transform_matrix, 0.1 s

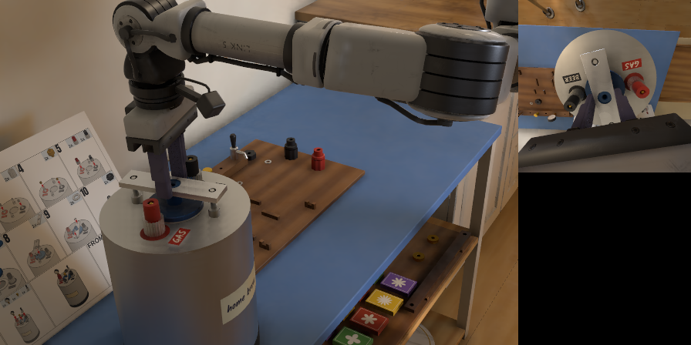R 657 333 304, -1 -1 -100, -5 100 -1, 35. Base. Camera 215 1001 776, 36 -78 -51, -92 -39 -5
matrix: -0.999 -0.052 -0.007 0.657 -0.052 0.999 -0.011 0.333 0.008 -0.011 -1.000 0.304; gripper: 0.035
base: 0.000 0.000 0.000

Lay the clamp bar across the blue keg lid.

matrix: -0.999 -0.052 -0.006 0.657 -0.052 0.999 -0.011 0.333 0.007 -0.010 -1.000 0.299; gripper: 0.001
